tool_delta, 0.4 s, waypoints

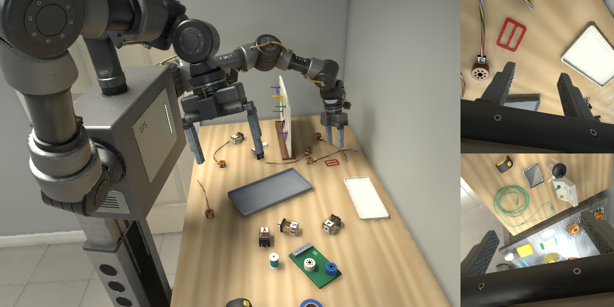R -45 362 542, 16 94 -30, 96 -21 -17, 110. L 330 763 1138, 4 95 -31, 40 -30 -87, 58. Base. Camera 879, -6 56 83, 99 11 0

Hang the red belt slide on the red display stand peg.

R500500500500500500500 L515463561535505534500 B500500500
